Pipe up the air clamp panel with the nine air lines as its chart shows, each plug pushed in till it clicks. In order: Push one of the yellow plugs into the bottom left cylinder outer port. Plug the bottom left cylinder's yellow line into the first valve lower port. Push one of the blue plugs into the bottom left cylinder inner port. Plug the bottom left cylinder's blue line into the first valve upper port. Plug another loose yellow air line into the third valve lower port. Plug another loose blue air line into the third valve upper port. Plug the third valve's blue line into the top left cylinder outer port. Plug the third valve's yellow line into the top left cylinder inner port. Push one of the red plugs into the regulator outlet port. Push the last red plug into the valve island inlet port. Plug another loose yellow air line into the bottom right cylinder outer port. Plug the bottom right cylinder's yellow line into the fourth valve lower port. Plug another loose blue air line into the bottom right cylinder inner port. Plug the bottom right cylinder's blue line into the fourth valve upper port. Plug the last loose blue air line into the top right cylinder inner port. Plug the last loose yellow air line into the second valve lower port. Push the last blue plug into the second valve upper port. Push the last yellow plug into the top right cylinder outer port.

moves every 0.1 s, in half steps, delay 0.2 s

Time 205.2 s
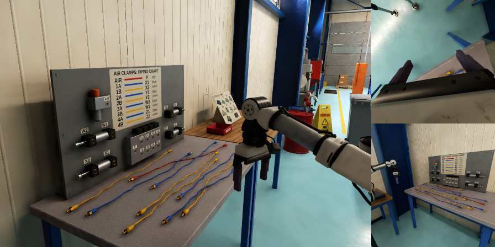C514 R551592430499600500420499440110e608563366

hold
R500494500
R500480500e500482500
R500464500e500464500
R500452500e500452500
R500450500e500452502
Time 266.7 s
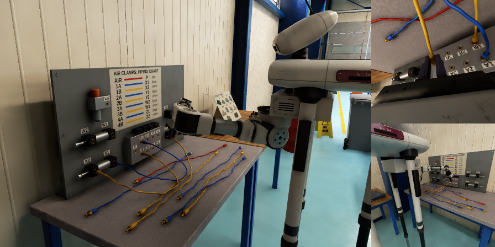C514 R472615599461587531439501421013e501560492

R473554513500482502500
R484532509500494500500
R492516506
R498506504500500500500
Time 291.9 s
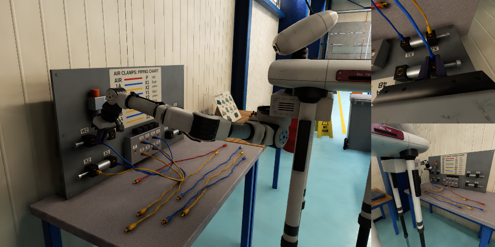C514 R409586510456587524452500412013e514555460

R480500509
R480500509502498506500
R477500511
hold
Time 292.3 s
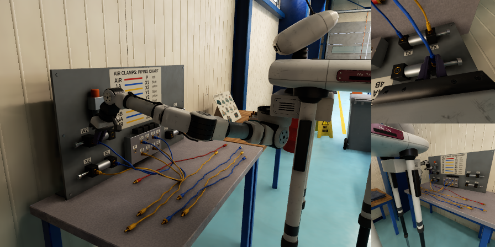C514 R406586511457587525452501413013e512555463

R484500507502500506500
hold
hold
R492500504e504496494
R498500500e509494486
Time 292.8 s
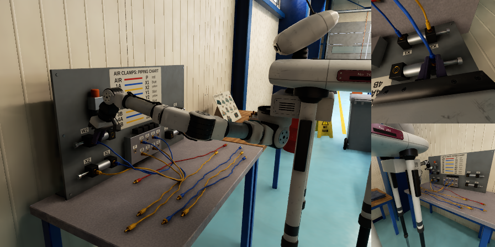C514 R406586511456587524452500412013e512555464

R500500498
R502500498
R502500498
hold
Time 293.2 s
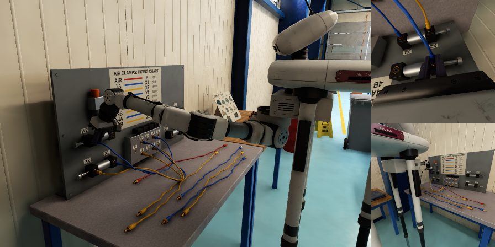C514 R406586511454586524452500412013e513555461

hold
R502500498500500500512
hold
hold
hold
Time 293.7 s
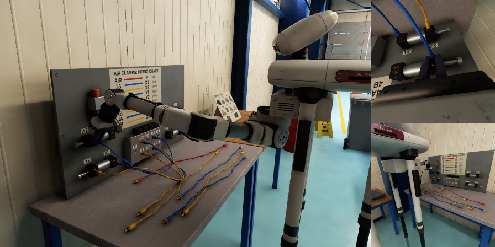C514 R406586511454585525452499412013e513555461

hold
hold
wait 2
R508496494
R521490487502498498500
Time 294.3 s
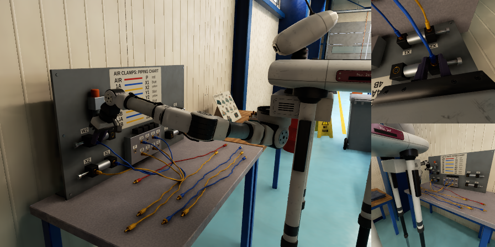C514 R406586511454585525452499412025e513555461

R539482476502492498500
R556474462500484500500e546472446
R573468443500470500500e567458433
R583468424500456498500e583450430
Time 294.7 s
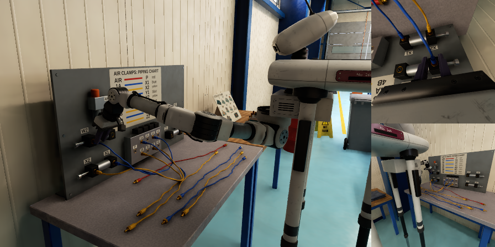C514 R413583506453585522457500410025e519552453

R584476408500448498500
R579486397500446498500e577484439
R573500391500446498500e573500443
R569516387500446498500e570498451
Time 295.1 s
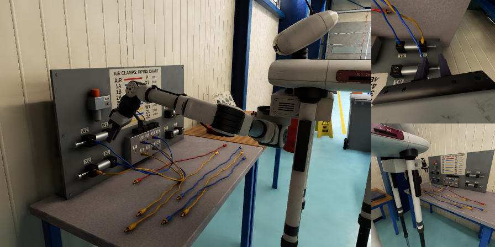C514 R432578486448585503495500400025e536544440

R563540395500446498500e564494461
R558566404500444498500e553502468
R550588418500446498500e537510476
R543604430500446498500e521522481
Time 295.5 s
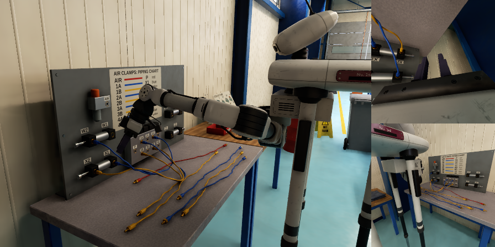C514 R443585468450586486528501404025e549545431

R537612442500446498500e505526488
R532616449500446498500e490534494
R526616457500448498500e482538497
R522614463500452500500e478542499
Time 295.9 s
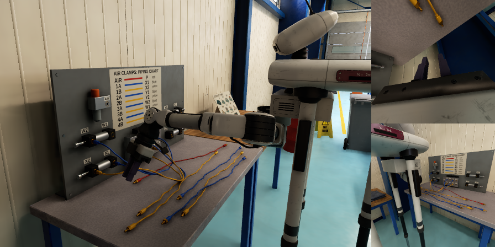C514 R451607455460586469562501422025e551550428

R515598473500460500500
R511580482500470500500
R506556492500482500500
R504534496
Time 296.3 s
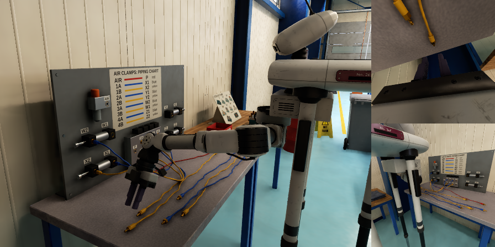C514 R454630449472587459583501444025e547559428

R502516498
hold
hold
hold
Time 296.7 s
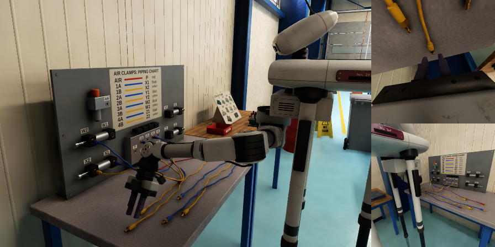C514 R455633448472587458584501446025e546562428

hold
R498506500498502498500
R498514500
R498528500500502498500
R498536500500504500500e494514502
R498538500e494514502
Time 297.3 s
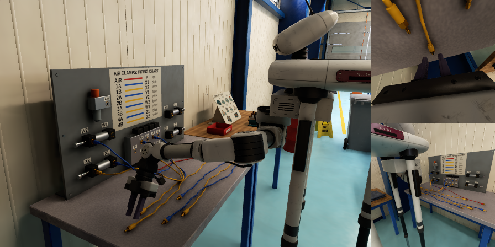C514 R454635448473587458583500445025e545563428

R498532500e494514502
R500524500500502500500
R500514500
R500506500
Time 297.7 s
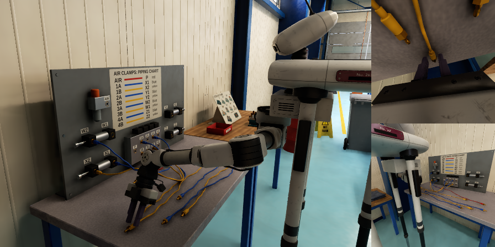C514 R454642448472587458583499444025e544566428

R500504500
hold
hold
hold
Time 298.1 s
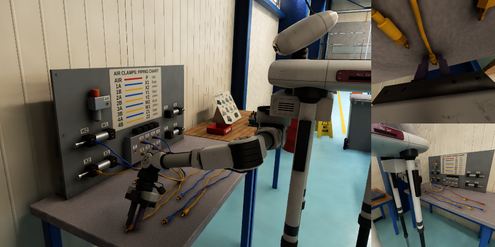C514 R454643448472587459582499443025e544567428

R500500500500500500474
hold
hold
hold
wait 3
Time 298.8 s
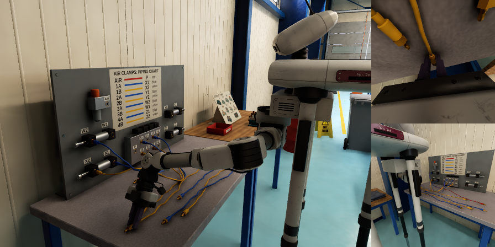C514 R454643448472587459582500443013e544567428

hold
R500492500
R500480500
R502462502500506500500
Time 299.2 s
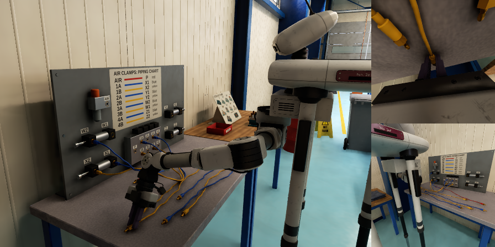C514 R454643448472587459582499443013e544567428

R506444508502516500500
R511426517502524500500e534452490
R517410527500530500500e540444490
R524402543500536500500e544440492
